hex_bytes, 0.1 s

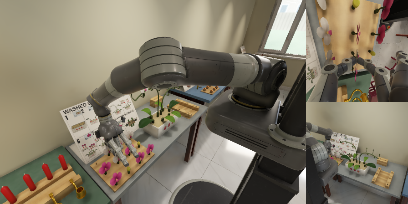R -161 566 507, 23 95 -20, 74 -31 -60, 0, tips 0 -13 175, 30 114 166, 0 9 177, -30 114 165. Base. Camera 642, 1 48 88, 100 -3 0

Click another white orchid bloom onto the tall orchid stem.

81183777A7FD8037F3FFF8008008008007E08118008008008007E0811800800800
